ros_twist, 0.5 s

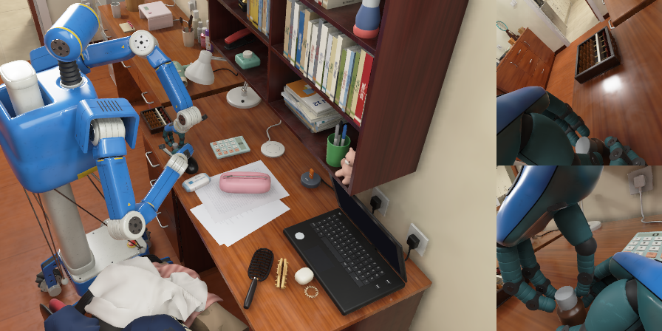R 381 -82 26, -4 85 -53, 100 6 3, 37, tips 16 20 124, 20 73 125, 3 72 124. L 383 -77 55, 0 0 -100, 31 -95 0, 24, tips 20 -27 124, 22 -66 126, 4 -65 125. Camera -346 -1575 1399, 44 60 -66, 81 -59 1

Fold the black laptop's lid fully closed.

right_twist: {linear: {x: 0.001, y: -0.016, z: 0.011}, angular: {x: 0.00, y: 0.00, z: 0.00}}
right_gripper: {position: 0.049}
right_thumb: {thumb_x: -0.002, thumb_y: 0.001, thumb_z: 0.000}
right_index: {index_x: 0.002, index_y: 0.000, index_z: 0.002}
right_middle: {middle_x: 0.002, middle_y: 0.001, middle_z: 0.002}
left_twist: {linear: {x: -0.001, y: 0.001, z: 0.021}, angular: {x: 0.00, y: 0.00, z: 0.00}}
left_gripper: {position: 0.037}
left_thumb: {thumb_x: -0.005, thumb_y: -0.002, thumb_z: 0.000}
left_index: {index_x: 0.000, index_y: 0.002, index_z: 0.000}
left_middle: {middle_x: 0.002, middle_y: 0.000, middle_z: 0.000}
